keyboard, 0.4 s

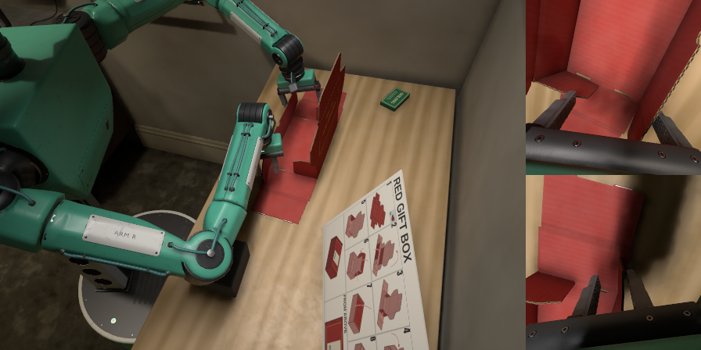R -57 856 656, 9 99 -5, -99 9 -6, 38. L 63 839 903, 22 97 -5, -95 23 19, 104. Base. Camera 905, -7 80 60, 100 8 0

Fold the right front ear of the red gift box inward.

R> f4 x38 L> x1
